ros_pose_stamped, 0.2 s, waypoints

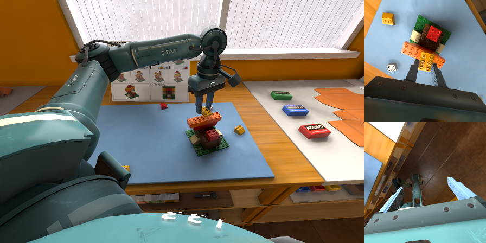R 359 -319 301, 0 0 -100, 0 -100 0, 110. L 453 234 133, 0 1 -100, -94 35 0, 31. Base. Head 38 41. Camera 96 52 417, 59 46 -66, 61 -79 0
right_pose: {position: {x: 0.3589, y: -0.3190, z: 0.3007}, orientation: {x: -1.000, y: 0.000, z: 0.000, w: 0.000}}
right_gripper: {position: 0.1100}
left_pose: {position: {x: 0.4528, y: 0.2344, z: 0.1326}, orientation: {x: -0.572, y: 0.820, z: 0.004, w: 0.004}}
left_gripper: {position: 0.0306}
base: {forward: 0.0000, left: 0.0000, turn_left: 0.000}
head: {pan: 0.660, tilt: 0.720}

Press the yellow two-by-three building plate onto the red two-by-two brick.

right_pose: {position: {x: 0.3589, y: -0.3192, z: 0.3003}, orientation: {x: -1.000, y: 0.000, z: 0.000, w: 0.000}}
left_pose: {position: {x: 0.4293, y: 0.1871, z: 0.1268}, orientation: {x: -0.495, y: 0.869, z: 0.001, w: 0.000}}
left_gripper: {position: 0.0000}
base: {forward: 0.0001, left: -0.0001, turn_left: 0.000}
head: {pan: 0.659, tilt: 0.719}
